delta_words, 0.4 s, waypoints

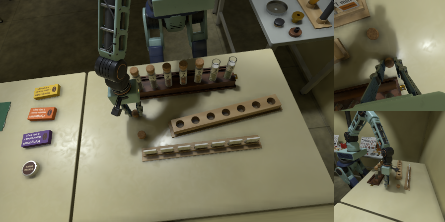R -185 692 341, 0 100 0, -100 0 -10, 31. Base. Camera 728, -7 90 44, 100 8 0

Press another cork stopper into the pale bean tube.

R right 3 up 16 away 2 close 31 B500500500
